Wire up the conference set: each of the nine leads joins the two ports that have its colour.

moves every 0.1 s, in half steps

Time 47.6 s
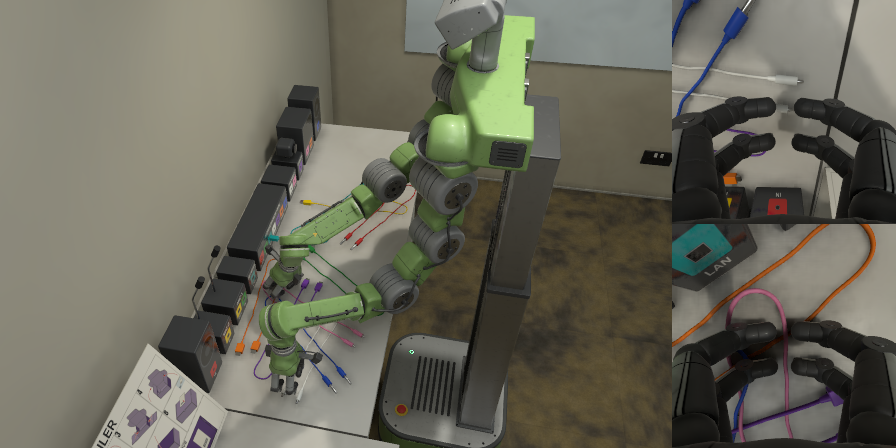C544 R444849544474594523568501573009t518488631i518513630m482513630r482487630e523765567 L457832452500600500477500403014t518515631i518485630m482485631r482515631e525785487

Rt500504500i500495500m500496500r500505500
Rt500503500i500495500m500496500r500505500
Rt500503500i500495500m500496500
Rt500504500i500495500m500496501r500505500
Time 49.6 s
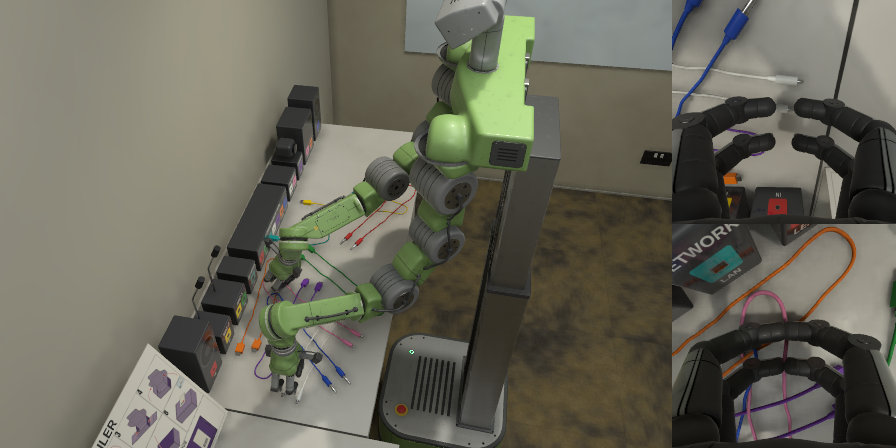C544 R444842544474594523568501573000t518496631i518505631m482507631r482493631e525764568 L457832452500600500477500403014t518515631i518485630m482485631r482515631e525785487

hold
R504498503
hold
R504484500502488499500
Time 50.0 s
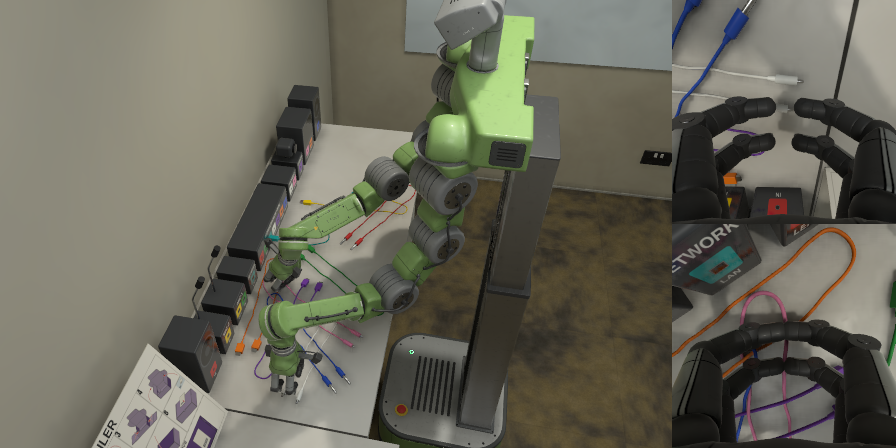C544 R444842544474594523568501573000t518496631i518505631m482507631r482493631e525764568 L457832453500600500477500403014t518515631i518485630m482485631r482515631e525785487

R504466495502472499500
R505450493502460499500
R506436494502454499500
R504422495502452499500
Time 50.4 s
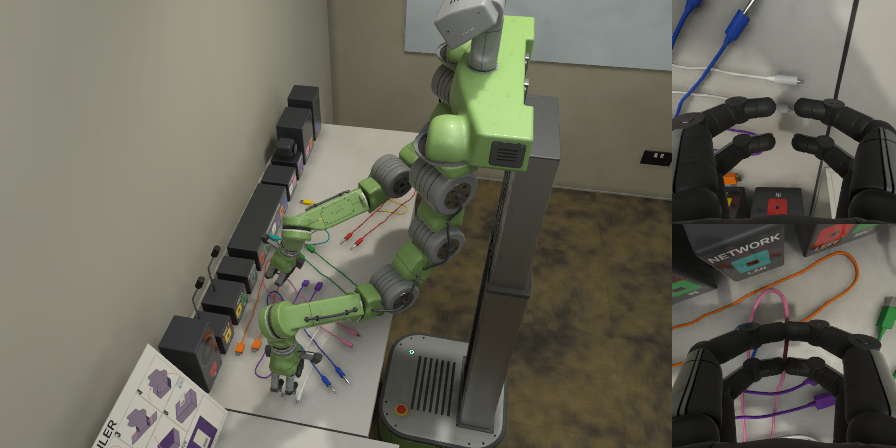C544 R444834542471594518550499587000t518496631i518505631m482507631r482493631e530764571 L457832452500600501477501403014t518515631i518485630m482485631r482515631e525785487

R503414494500454500500
R501410493497460504500e513472516 Le497502499
R500410496496464505500e511472515
R498410497495468503500
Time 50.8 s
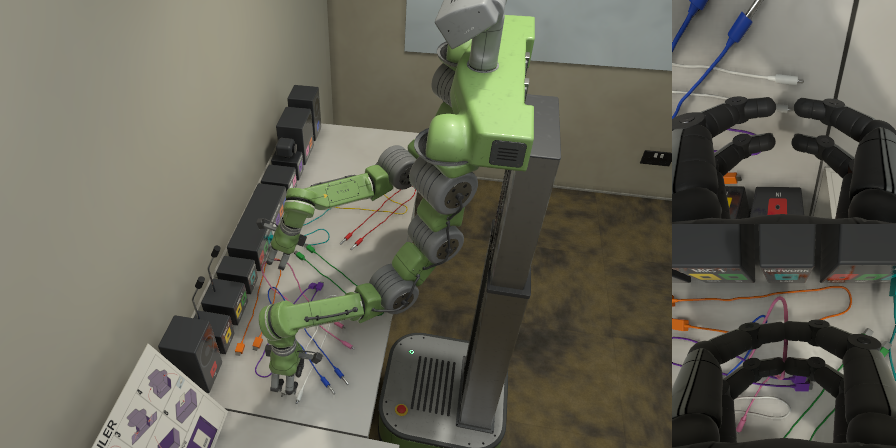C544 R444816541465593506520501598000t518496631i518505631m482507631r482493631e534759575 L457832453500600500477500403014t518515631i518485630m482485631r482515631e525785487

R498408497495470503500
R501408497494470506500
R503410498495470507500
R505408497493468508500
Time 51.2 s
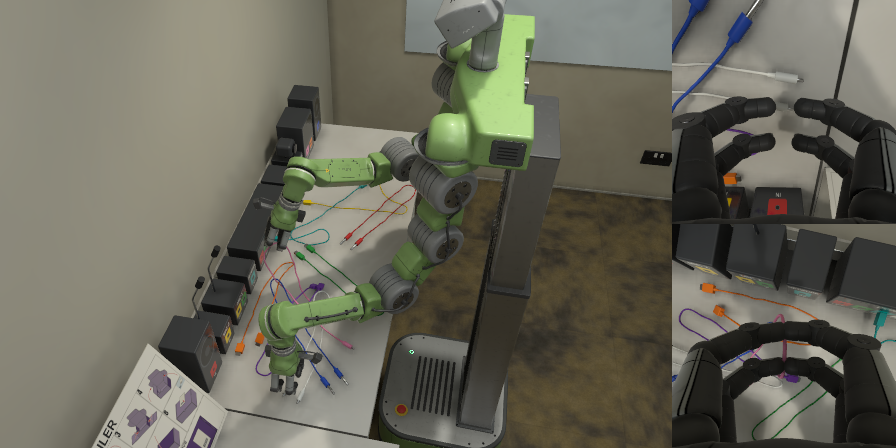C544 R444796539461592494496505600000t518496631i518505631m482507631r482493631e536754577 L457832452500600500477501403014t518515631i518485630m482485631r482515631e525785487

R507408496493468508500
R510406497494468510500
R512408498495466512500e498482508
R511418499497470511500e495490507
